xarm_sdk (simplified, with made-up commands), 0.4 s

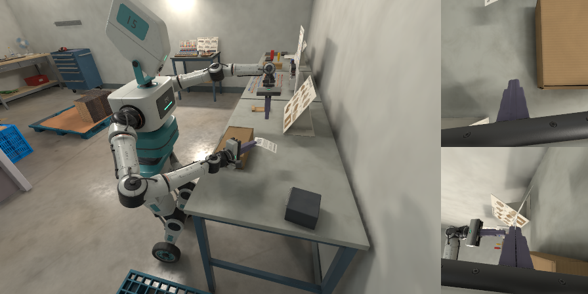R 573 -83 164, 61 79 -12, -8 -10 -99, 0. L 644 183 173, -1 -34 -94, -100 2 0, 0. Base. Camera 575 -887 699, -16 81 -57, 99 15 -6
right.set_servo_cartesian([573.3, -82.8, 163.9, -97.1, 0.0, -37.7])
right.set_gripper_position(0)
left.set_servo_cartesian([644.0, 182.9, 172.6, 179.8, -20.1, -91.2])
left.set_gripper_position(0)
base.move(0.0, 0.0, 0.0)

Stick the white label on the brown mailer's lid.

right.set_servo_cartesian([533.1, 15.9, 161.1, -97.0, 0.0, -33.5])
left.set_servo_cartesian([644.2, 183.4, 172.6, 179.9, -20.1, -91.1])
base.move(0.1, 0.0, 0.0)
